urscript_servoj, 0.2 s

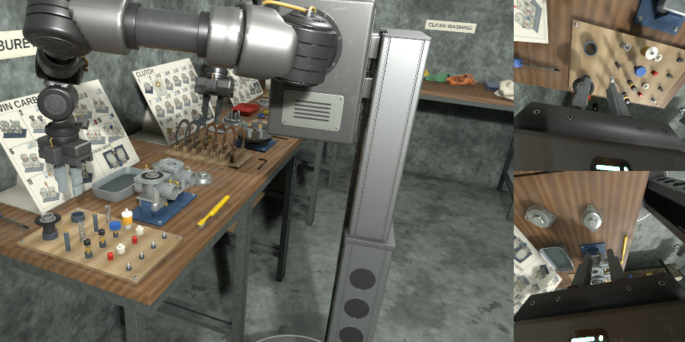R joints 97 49 -105 136 -60 -2 85, 379 -205 1050, 0 34 -94, -100 0 0, 28. L joints 98 21 -123 85 -60 10 56, 575 217 974, 0 0 -100, -99 14 0, 32. Torso joints 850. Base. Camera -20 986 1428, 18 -90 -40, -97 -23 6
servoj([1.7014, 0.8607, -1.8408, 2.3822, -1.0446, -0.0424, 1.4868]) # right
rq_move(191) # right
servoj([1.7030, 0.3693, -2.1465, 1.4820, -1.0535, 0.1716, 0.9756]) # left
rq_move(181) # left
set_torso([0.850])
set_base([0.000, 0.000, 0.0000])

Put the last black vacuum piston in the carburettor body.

servoj([1.7004, 0.8629, -1.8413, 2.3826, -1.0442, -0.0424, 1.4846]) # right
servoj([1.6490, 0.3685, -2.1887, 1.3098, -1.0121, 0.2126, 0.8363]) # left
